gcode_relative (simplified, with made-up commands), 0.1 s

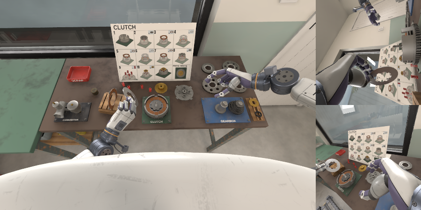R 455 -240 201, -19 74 -64, 97 25 0, 65, tips 15 7 125, 24 87 126, 6 87 126, -10 40 66, -21 39 60. L 427 118 153, 99 1 -13, -8 81 -58, 0, tips 15 -40 124, 23 -52 124, 6 -53 125, -10 -42 56, -22 -42 51. Base. Head -1 62. Camera 115 -1 692, 47 -1 -88, -2 -100 0

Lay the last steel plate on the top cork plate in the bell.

T1 G91 G1 X0.0 Y0.0 Z0.0 A0.0 B0.0 C0.0 S65.7
T2 G91 G1 X-0.8 Y-8.6 Z1.0 A-3.8 B-0.2 C0.4 S0.0
